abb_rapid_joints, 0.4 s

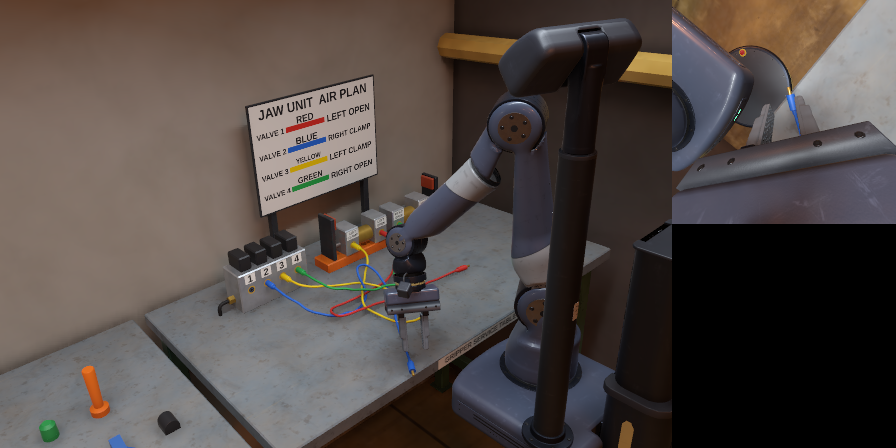R joints -29 17 120 22 55 -131, 245 183 67, -28 19 -94, 57 82 0, 32. Torso joints 480. Base. Camera -505 933 868, 72 -54 -43, -63 -78 -7
MoveAbsJ [-29.2,16.7,120.1,22.2,54.6,-130.7], vmax, fine, tool0;
g_MoveTo 31.7;
Set_torso [480.0];
Set_base [0.0,0.0,0.0];

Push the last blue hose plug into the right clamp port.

MoveAbsJ [-29.5,16.9,120.3,22.1,54.4,-131.5], vmax, fine, tool0;
Set_base [-0.1,0.0,0.0];
